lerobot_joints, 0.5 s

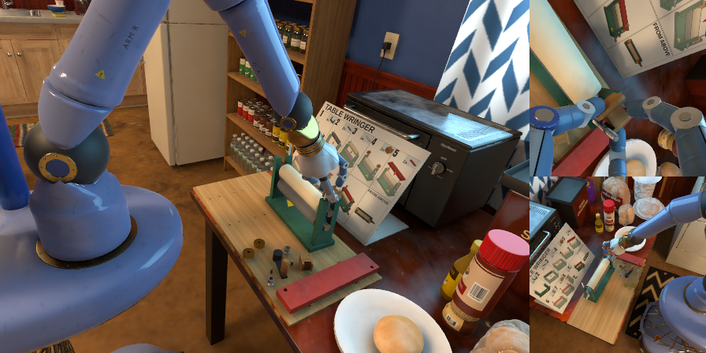R joints 16 23 12 123 42 -2 10, 577 -36 198, 57 0 -82, 43 -85 30, 27, tips 0 -23 146, 17 10 144, -19 11 147. Torso joints 557. Base. Camera 101 -522 606, 44 74 -51, 88 -46 9
{"j1.pos": 15.7, "j2.pos": 23.4, "j3.pos": 11.8, "j4.pos": 123.4, "j5.pos": 42.0, "j6.pos": -1.7, "j7.pos": 9.9, "grip.pos": 19, "thumb_x.pos": 0.0, "thumb_y.pos": -23.5, "thumb_z.pos": 146.2, "index_x.pos": 16.6, "index_y.pos": 9.6, "index_z.pos": 144.4, "middle_x.pos": -19.4, "middle_y.pos": 11.0, "middle_z.pos": 146.6, "t1.pos": 557.3, "forward.pos": 0.0, "left.pos": 0.0, "turn_left.pos": 0.0}

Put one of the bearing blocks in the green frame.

{"j1.pos": 17.5, "j2.pos": 24.5, "j3.pos": 13.9, "j4.pos": 123.5, "j5.pos": 41.5, "j6.pos": -3.0, "j7.pos": 9.9, "grip.pos": 8, "thumb_x.pos": 0.0, "thumb_y.pos": -19.6, "thumb_z.pos": 144.9, "index_x.pos": 16.3, "index_y.pos": 9.4, "index_z.pos": 144.3, "middle_x.pos": -15.1, "middle_y.pos": 5.9, "middle_z.pos": 144.6, "t1.pos": 557.3, "forward.pos": 0.2, "left.pos": -0.2, "turn_left.pos": 0.0}
